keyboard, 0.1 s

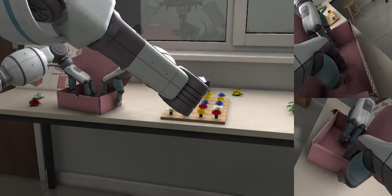R -155 418 1405, -2 100 1, -84 -3 54, 22, tips 22 41 152, 30 82 154, 6 85 154. L -301 427 1451, 4 100 -1, -95 4 32, 17, tips 21 -42 151, 30 -79 154, 6 -80 154. Base. Camera 1199, 0 28 96, 100 2 0

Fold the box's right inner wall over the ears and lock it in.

R> r1 s1 i1 j3 x17 thumb 1 1 0 index 0 -2 0 middle 0 -2 0 L> z7
